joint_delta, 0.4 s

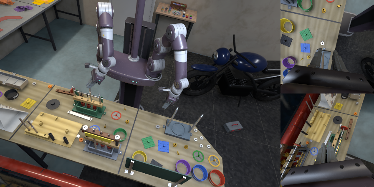R joints -28 -6 23 129 -54 46 -50, 343 -187 313, 30 -50 -81, -86 -51 0, 8. L joints 37 5 15 125 11 41 45, 286 321 273, -1 -17 -99, -100 -1 1, 36. Torso joints 717. Base. Camera 976 208 1132, -64 -6 -77, -25 96 13

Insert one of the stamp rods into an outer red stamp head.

R471497507510512504524492 L501500500500501500498500 B500500500
